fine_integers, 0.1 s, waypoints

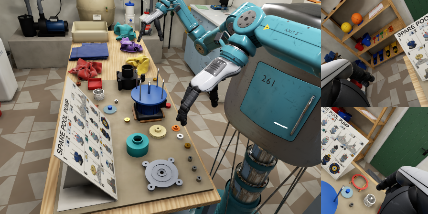R 146 -646 355, 5 13 -99, 96 -27 1, 72, tips 15 -12 123, 16 106 124, 6 44 75. L 406 -58 406, 0 0 -100, -100 0 0, 96, tips 15 12 123, 21 -106 124, 4 -106 125. Base. Camera 767 225 735, -52 -62 -59, -80 60 7
14610,-64602,35497,-24364,-18506,-1892,7190,1518,-1226,12301,1554,10554,12379,606,4374,7471,40561,-5837,40630,22207,-22203,-6,9600,1519,1198,12310,2119,-10571,12422,408,-10625,12528,0,0,0

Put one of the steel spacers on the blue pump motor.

11912,-62629,36217,-22934,-20463,-1278,7075,1500,-1198,12309,1576,10561,12423,571,4320,7543,40560,-5846,40660,22213,-22211,-3,9600,1519,1198,12310,2119,-10571,12422,408,-10625,12528,1,-1,0
